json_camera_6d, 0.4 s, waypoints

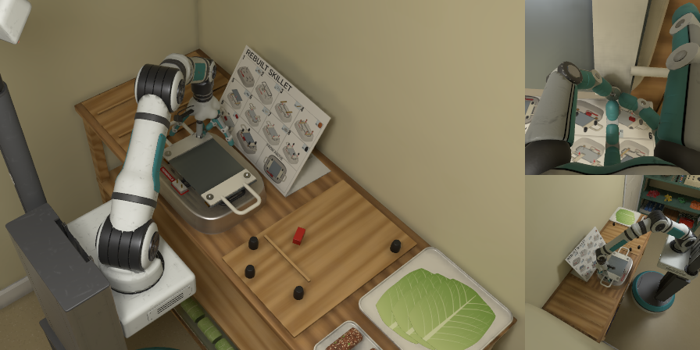R -186 -139 2036, -4 66 75, 19 -73 65, 16, tips 0 -16 133, 97 -31 142, 10 12 133, -10 13 133, -94 -30 143. Base. Camera 1556, 4 -66 -75
{"arm": {"position": [-0.186, -0.139, 2.036], "rotation": [-0.982, -0.164, 0.094, 0.185, -0.734, 0.654], "gripper": 0.016, "thumb": [0.000, -0.016, 0.133], "index": [0.097, -0.031, 0.142], "middle": [0.010, 0.012, 0.133], "ring": [-0.010, 0.013, 0.133], "little": [-0.094, -0.030, 0.143]}, "base": [0.000, 0.000, 0.000]}

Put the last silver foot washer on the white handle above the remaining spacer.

{"arm": {"position": [-0.186, -0.132, 2.044], "rotation": [-0.982, -0.165, 0.094, 0.186, -0.734, 0.653], "gripper": 0.001, "thumb": [0.000, -0.013, 0.130], "index": [0.097, -0.031, 0.142], "middle": [0.008, 0.010, 0.131], "ring": [-0.008, 0.011, 0.131], "little": [-0.094, -0.031, 0.143]}, "base": [0.000, 0.000, 0.000]}
